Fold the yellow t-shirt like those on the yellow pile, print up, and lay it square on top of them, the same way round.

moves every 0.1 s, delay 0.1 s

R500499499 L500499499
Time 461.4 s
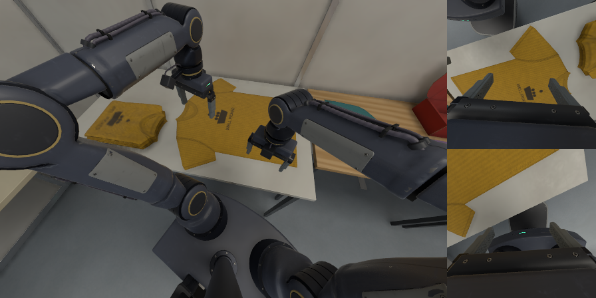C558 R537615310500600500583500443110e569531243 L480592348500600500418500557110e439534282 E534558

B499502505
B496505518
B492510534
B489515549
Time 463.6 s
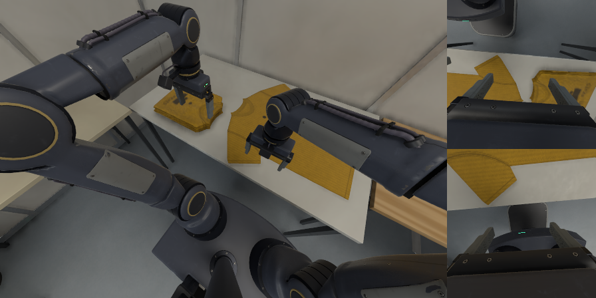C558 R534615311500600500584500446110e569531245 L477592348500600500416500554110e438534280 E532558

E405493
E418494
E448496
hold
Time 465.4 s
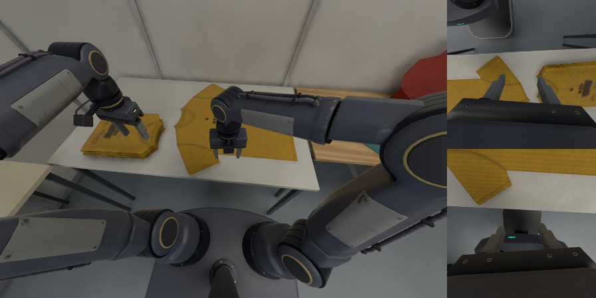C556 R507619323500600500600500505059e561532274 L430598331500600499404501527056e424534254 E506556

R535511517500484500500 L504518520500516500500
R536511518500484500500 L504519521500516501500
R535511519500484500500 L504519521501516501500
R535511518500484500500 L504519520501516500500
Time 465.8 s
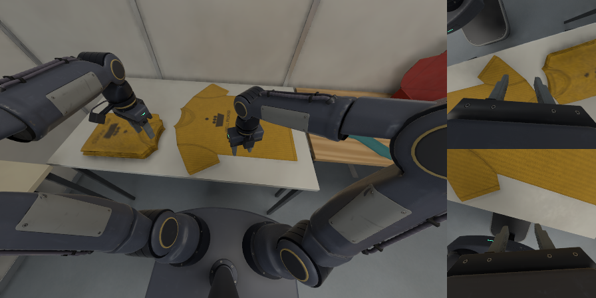C556 R522624330500600500596500528051e567534275 L432607340500600499413500549050e424534264 E506556

R535511518500484500500 L504519520500516500500
R536512518501483500500 L504519521500516500500
R536512519501483500500 L504519522501516500500
R536511519500484500500 L505519521501516500500
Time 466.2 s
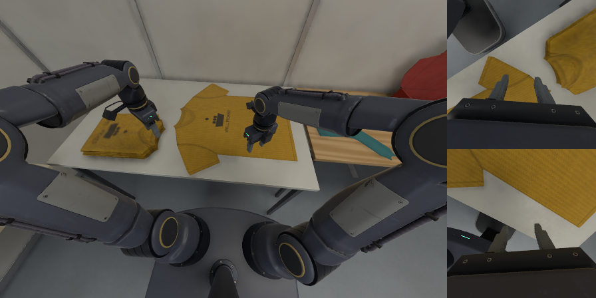C556 R537629338500600500586500551051e572535277 L433615349500600499427500568050e425534275 E506556

R536511518500484499500 L505519521501516500500
R535511518501484499500 L504519520500516500500
R534511518501484500500 L503519520500516500500
R535511518500483500500 L504519521501516500500
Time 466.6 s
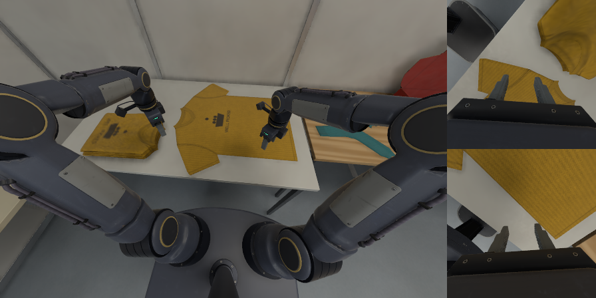C556 R552634347500600500571500570051e576538282 L435624359500600499446501584050e426537287 E506556

R536511518500483500500 L504519521501516500500
R535511518501484500500 L504518520501515500500
R535511518501484500500 L504519521500516500500
R535511518501484500500 L504519521500516500500
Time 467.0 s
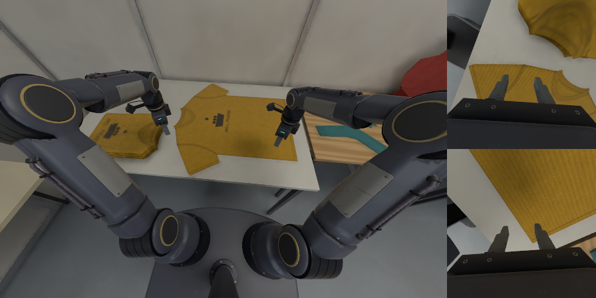C556 R568639355499600500552500586051e582543287 L437633368500600500467500595050e426542297 E506556

R534511518500484499500 L504519520501515500500
R533511517500484499500 L503518519501515500500
R531510516501485500500 L503517518500514500500
R527508514501488500500 L503514516500512500500
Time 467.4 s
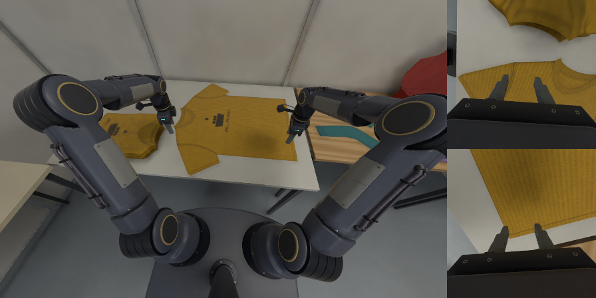C556 R583644363500600499530501596051e587549293 L439641378500600500491500600050e427548308 E506556

R522506511500490500500 L502512513501510500500
R516505508500492500500 L501509510501508500500
R512503506501494500500 L501506507501506500500
R508502503 L501503504
